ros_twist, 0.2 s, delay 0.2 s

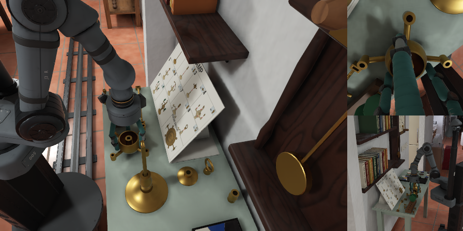R 378 156 50, -1 0 -100, 42 -91 0, 81. Base. Camera 617 -273 726, -13 65 -75, 97 25 5

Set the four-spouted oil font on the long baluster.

twist: {linear: {x: -0.001, y: -0.002, z: 0.037}, angular: {x: 0.00, y: 0.00, z: 0.00}}
gripper: {position: 0.070}
cmd_vel: {linear: {x: 0.000, y: 0.000}, angular: {z: 0.00}}
